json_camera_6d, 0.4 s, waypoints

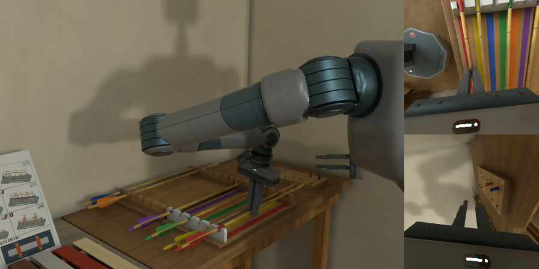R 464 108 1658, -90 2 44, -4 99 -13, 24. L 160 245 1323, -10 94 32, -73 -29 62, 7. Base. Camera 581, 0 -97 -23
{"right": {"position": [0.464, 0.108, 1.658], "rotation": [0.440, 0.138, 0.887, -0.044, 0.990, -0.132], "gripper": 0.024}, "left": {"position": [0.160, 0.245, 1.323], "rotation": [-0.677, 0.173, -0.715, -0.729, -0.291, 0.620], "gripper": 0.007}, "base": [0.000, 0.000, 0.000]}

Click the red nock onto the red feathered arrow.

{"right": {"position": [0.464, 0.108, 1.658], "rotation": [0.439, 0.139, 0.887, -0.044, 0.990, -0.133], "gripper": 0.024}, "left": {"position": [0.159, 0.255, 1.325], "rotation": [-0.677, 0.174, -0.715, -0.729, -0.291, 0.620], "gripper": 0.022}, "base": [0.000, 0.000, 0.000]}
